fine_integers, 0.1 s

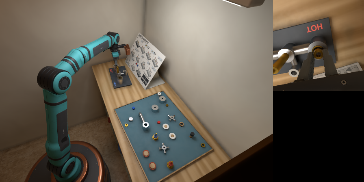R 775 315 91, 0 0 -100, 43 90 0, 20. Camera 214 -563 825, 46 51 -73, 74 -67 0
77491,31540,9128,-6923,-30636,11,2016

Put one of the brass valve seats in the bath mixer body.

77362,31504,8524,-6923,-30641,10,1028
